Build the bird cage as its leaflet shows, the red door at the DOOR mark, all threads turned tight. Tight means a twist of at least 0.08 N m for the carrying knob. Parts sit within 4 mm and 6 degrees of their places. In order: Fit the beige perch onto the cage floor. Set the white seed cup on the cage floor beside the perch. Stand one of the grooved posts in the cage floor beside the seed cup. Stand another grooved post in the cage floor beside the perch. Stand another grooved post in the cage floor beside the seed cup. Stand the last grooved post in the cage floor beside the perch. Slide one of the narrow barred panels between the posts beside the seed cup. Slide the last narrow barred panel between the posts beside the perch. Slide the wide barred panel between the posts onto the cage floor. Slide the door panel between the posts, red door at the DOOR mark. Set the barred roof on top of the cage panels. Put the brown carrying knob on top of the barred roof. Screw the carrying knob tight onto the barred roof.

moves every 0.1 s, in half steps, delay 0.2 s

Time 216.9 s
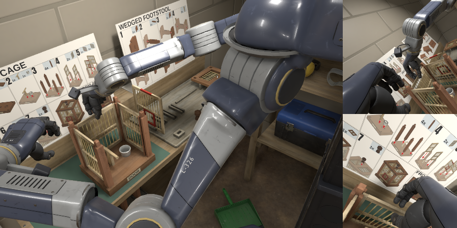C537 R427633431488599505434489575018t515530624i523563626m507563625r490541562l478538558e519581449 L420609370505582557493557418035t515478624i521429626m504429626r487428622l472426609e485597305

R508456499r500500502
R508464499
R506478499r500499501
R504488500r500499501
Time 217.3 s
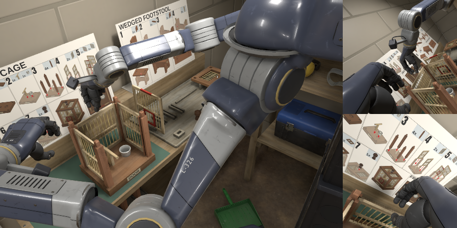C537 R428625430488599505434489575018t515530624i523563626m507563625r490541565l478539559e519579451 L420609370505582557493557418035t515478624i521429626m504429626r487428622l472426609e485597305

hold
hold
hold
R506482503500498500500
R509466507498492500500
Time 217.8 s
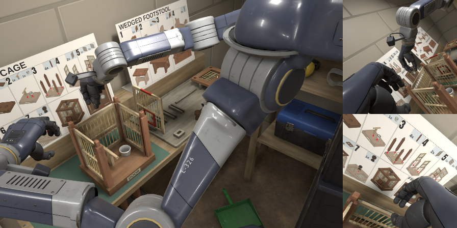C537 R428622430488599505434489575018t515530624i523563626m507563625r490540566l478539559e519578452 L420609370505582557493557418035t515478624i521429626m504429626r487428622l472426609e485596305

R520468520498478498500e516496552
R534480536498462498500e535508583
R545490548496450498500
R548496552496442498500
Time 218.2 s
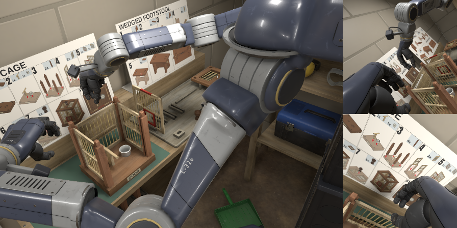C537 R430617432489599503429490569018t515530624i523563626m507563625r490540566l478539559e520577458 L419609370505582557493557418035t515478624i521429626m504429626r487428622l472426609e485597305

R548498552496440498500
R548498550496442496500
R547498548496442496500e565508562
R546498550496440498500e560502553
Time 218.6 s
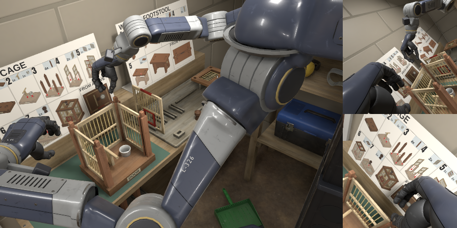C537 R439616443491599497406492535018t515530624i523563626m507563625r490540566l478539559e535583478 L420609371505582557493557418035t515478624i521429626m504429626r487428622l472426609e485596305

R546498552496440498500
R548498554496440498500
R548498552496440496500
R548500550496440496500
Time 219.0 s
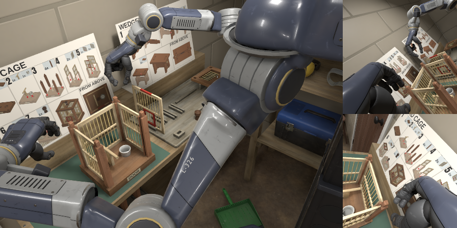C537 R449616453496600491401495491018t515530624i523563626m507563625r490540566l478539559e549585490 L420609370505582557493557418035t515478624i521429626m504429626r487428622l472426609e485597305

R546500550496440498500
R545504548498442498500
R540528539498450498500
R531552530498460498500
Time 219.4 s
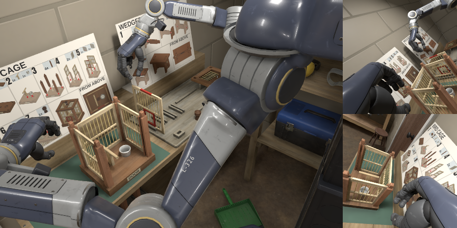C537 R460616465503599488414497449018t515530624i523563626m507563625r490540566l478539559e554585493 L420609370505582557493557418035t515478624i521429626m504429626r487428622l472426609e485596305

R518556516498478498500
R509546507500492500500e497508494
R506526503
hold
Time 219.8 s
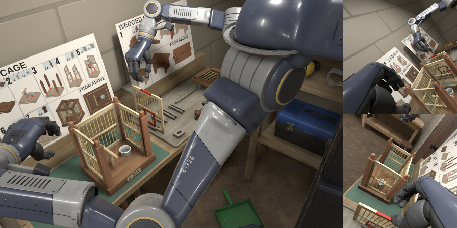C537 R466625471508599488432497426018t515530624i523563626m507563625r490540566l478539559e553586492 L420609370505582557493557418035t515478624i521429626m504429626r487428622l472426609e485596305

hold
hold
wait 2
R502498500
R500498498
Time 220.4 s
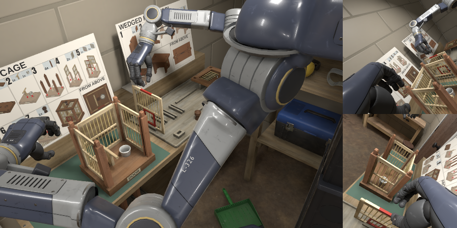C537 R466629471508599488433497426018t515530624i523563626m507563625r490540566l478539559e553587492 L420609370505582557493557418035t515478624i521429626m504429626r487428622l472426609e485596305

hold
hold
hold
R504512500
R504524500
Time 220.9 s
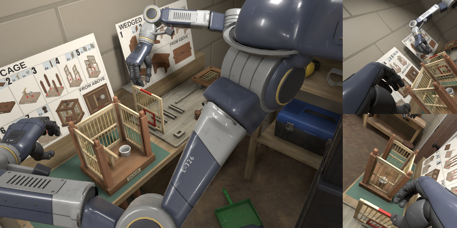C537 R466629471508599488433497426018t515530624i523563626m507563625r490540566l478539559e553587491 L420609370505582557493557418035t515478624i521429626m504429626r487428622l472426609e485596305

R504536500
R504542500
R504538500
R504526500
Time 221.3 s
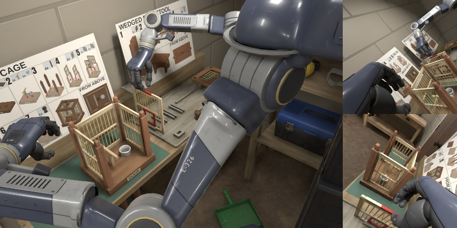C537 R466635471508599488433497426018t515530624i523563626m507563625r490540566l478539559e553589490 L420609370505582557493557418035t515478624i521429626m504429626r487428622l472426609e485596305

R504512500
hold
hold
Rt500503501i500495500m500495500
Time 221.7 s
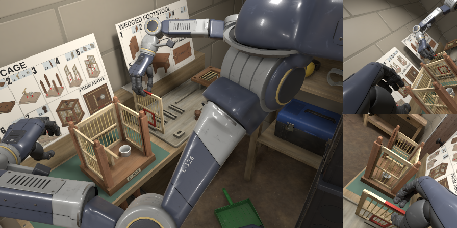C537 R466640471508599488433497426018t515530624i523563626m507563625r490540566l478539559e553591489 L420609370505582557493557418035t515478624i521429626m504429626r487428622l472426609e485596305

Rt500504501i500494500
Rt500504500i500494500m500494500
Rt500506500i500493500m500494500
Rt500506500i500494500m500494500
Rt500505500i500494500m500494500
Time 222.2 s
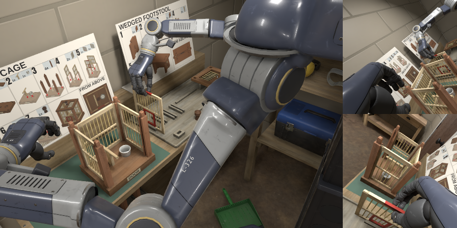C537 R466640471508599488433497426008t515534625i523557626m507557626r490540566l478539559e553591489 L420609370505582557493557418035t515478624i521429626m504429626r487428622l472426609e485596305

Rt500505498i500496498m499498498
Rt501513495i499494497m499495497r500501498l501500498
Rt502520492i498491496m499492495r500500497
Rt502521491m499491495l501500497
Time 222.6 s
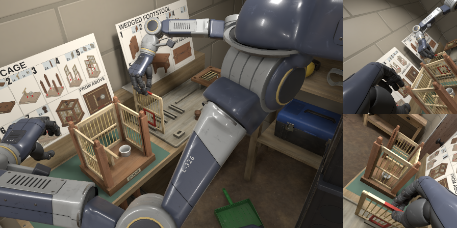C537 R466640471508599488433497426003t515536625i524553626m507554626r490540566l478539559e553591489 L420609370505582557493557418035t515478624i521429626m504429626r487428622l472426609e485596305

Ri497489496m499490495r500500497
Rt502520492r500500497l501500498
Rr500500497l500500498
Rr500500497l500500498
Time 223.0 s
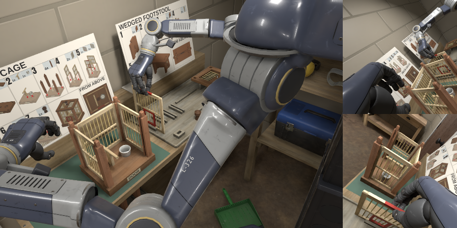C537 R466640471508599488433497426001t515538624i524553626m506554625r490540562l479539556e553591489 L420609370505582557493557418035t515478624i521429626m504429626r487428622l472426609e485596305

hold
Rr500501498l501499500
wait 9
R502482500
R502462500
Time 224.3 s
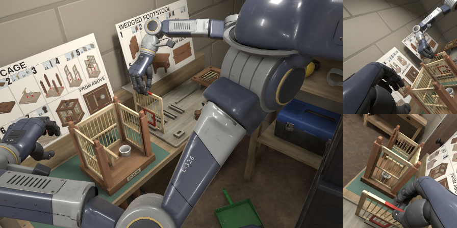C537 R466640471508599488433497426001t515537624i524553626m506553625r491541559l479539554e553591489 L420609370505582557493557418035t515478624i521429626m504429626r487428622l472426609e485596305

R504436500e496472516
R504416500e494462519
R504398500e490456519
R504386500e486450518
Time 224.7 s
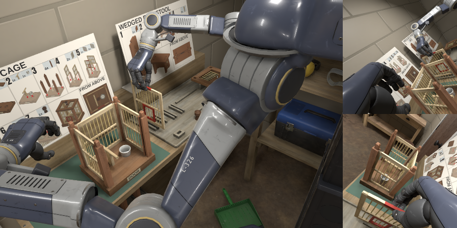C537 R466632472508599488433497426001t515537624i524553626m506553625r491541559l479539554e553588491 L420609370505582557493557418035t515478624i521429626m504429626r487428622l472426609e485596305

R502380498e482444516
R502380498e480442512
R502380498e477438507
R502384496500502500500e477436505
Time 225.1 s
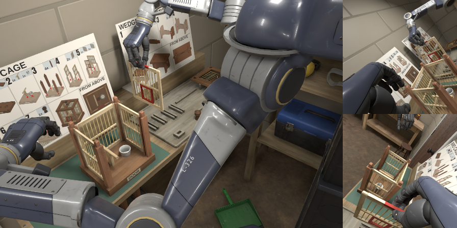C537 R466608472508599489433497426001t515537624i524553626m506553625r491541559l479539554e552578495 L420609370505582557493557418035t515478624i521429626m504429626r487428622l472426609e485596305

R500390482500514500500e485444504
R497404461500528500500e490456503
R493440443500542500500e502478504
R490478430498552500500e507496505
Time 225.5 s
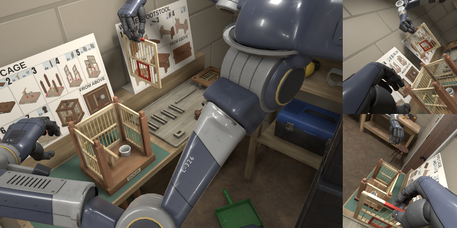C537 R466583470507599488430497429001t515537624i524553626m506553625r491541559l479539554e548565497 L420609370505582557493557418035t515478624i521429626m504429626r487428622l472426609e485596305

R489496424498556502500
R489500424500556502500
R489502424500556502500
R489502424498558502500
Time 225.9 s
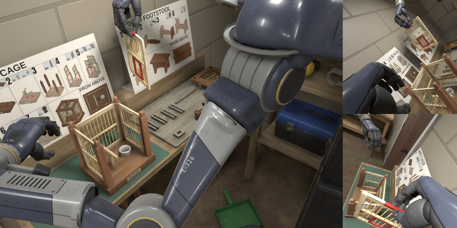C537 R463575455503599487409497459001t515537624i524553626m506553625r491541559l479539554e549562498 L420609370505582557493557418035t515478624i521429626m504429626r487428622l472426609e485596305

R489500422498558502500
R489500422498558500500e446458461
R487500424498558500500
R487500424500556502500
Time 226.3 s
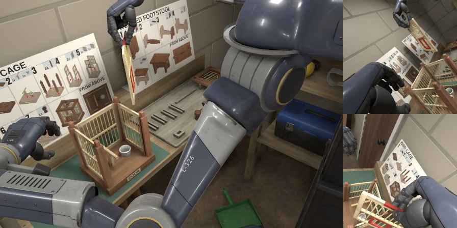C537 R459576438496599487400496500001t515537624i524553626m506553625r491541559l479539554e542557494 L420609370505582557493557418035t515478624i521429626m504429626r487428622l472426609e485596305

R489502422500556502500
R489502424500556502500
R490500432500552502500e443476403
R493502443498544500500e456482410
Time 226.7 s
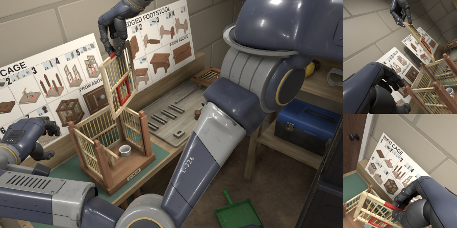C537 R455576421490599490409495542001t515538624i524553626m506553625r491541559l479539554e527548479 L420609370505582557493557418035t515478624i521429626m504429626r487428622l472426609e485597305

R498512464500530500500e473496438
R502522482500514500500
R503518494500506500500
hold
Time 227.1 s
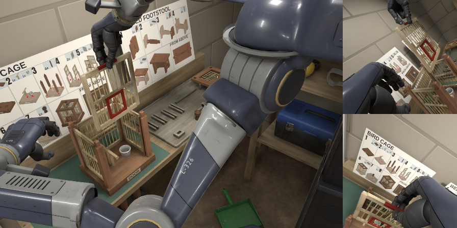C537 R453578409487599494427494569001t515538624i524553626m506553625r491541559l479539554e517545461 L419609370505582557493557418035t515478624i521429626m504429626r487428622l472426609e485596305

hold
hold
hold
hold
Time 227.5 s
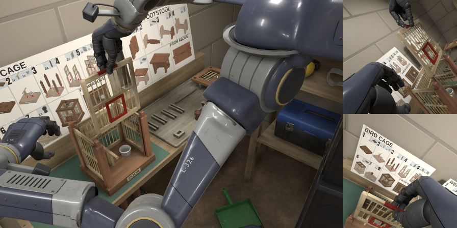C537 R452580408486599494429494571001t515538624i524553626m506553625r491541559l479539554e517546459 L420609371505582557493557418035t515478624i521429626m504429626r487428622l472426609e485596305

hold
hold
hold
R504504502500500502500
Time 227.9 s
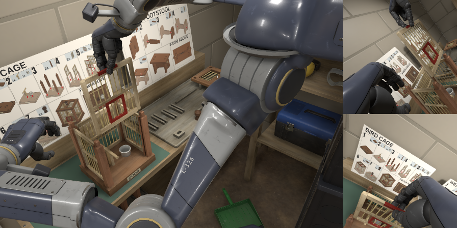C537 R452580408487599494429494570001t515538624i524553626m506553625r491541559l479539554e517546459 L420609370505582557493557418035t515478624i521429626m504429626r487428622l472426609e485596305

R504508502500498502500
R504510502500498502500
R502508502
R502504500500500502500
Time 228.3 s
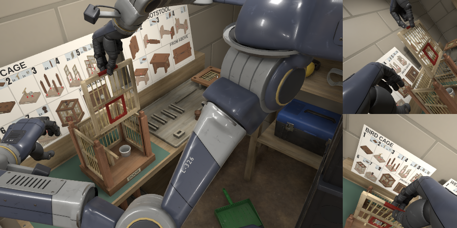C537 R452581408486599494429494570001t515538624i524553626m506553625r491541559l479539554e517547460 L420609370505582557493557418035t515478624i521429626m504429626r487428622l472426609e485596305

R504500500
hold
hold
hold
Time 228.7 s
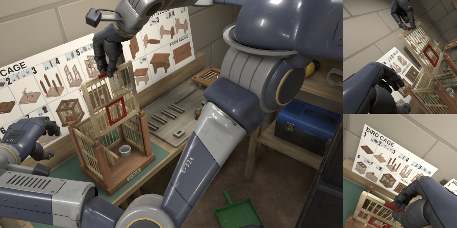C537 R452583408485599494429493570001t515538624i524553626m506553625r491541559l479539554e517548460 L420609370505582557493557418035t515478624i521429626m504429626r487428622l472426609e485596305

hold
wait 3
R504500500
R504502502
R505506505
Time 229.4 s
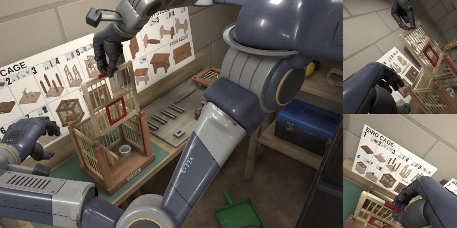C537 R452583408485599494429493570001t515538624i524553626m506553625r491541559l479539554e517548460 L420609370505582557493557418035t515478624i521429626m504429626r487428622l472426609e485596305

R506508503
R504510500
R504510500
R504510500
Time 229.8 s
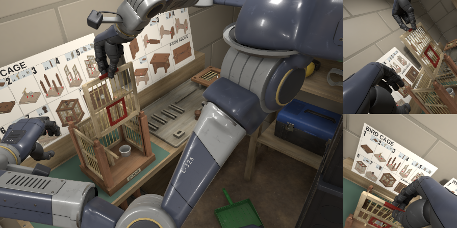C537 R452584409485599494429493570001t515538624i524553626m506553625r491541559l479539554e517549461 L420609370505582557493557418035t515478624i521429626m504429626r487428622l472426609e485596305

R504508500
R504508500
R504510502
R504510502
